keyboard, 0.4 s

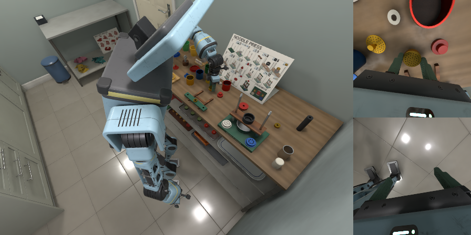R -96 1323 257, 0 100 0, -4 0 -100, 110. L 184 822 864, -1 100 0, 15 0 -99, 46. Base. Camera 1716, -6 80 60, 100 8 0

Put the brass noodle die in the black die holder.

L> r29 x3
